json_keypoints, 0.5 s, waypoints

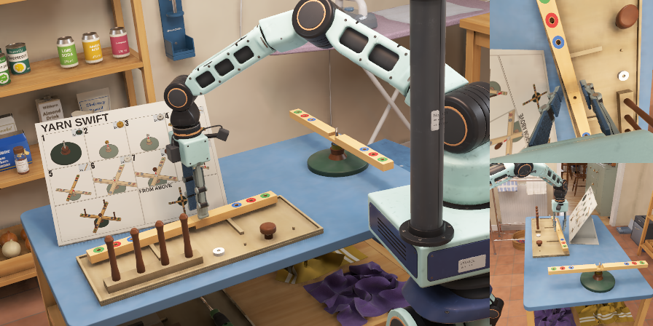R 487 432 889, 0 -1 -100, -97 -23 0, 44. Camera -1073 648 1677, 89 -19 -40, -25 -96 -9
{"arm": {"points": [486.9, 433.1, 1008.6, 518.4, 439.6, 888.7, 456.2, 425.3, 888.5]}}

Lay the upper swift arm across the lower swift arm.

{"arm": {"points": [486.5, 432.1, 981.6, 518.1, 438.9, 861.7, 455.9, 424.6, 861.5]}}
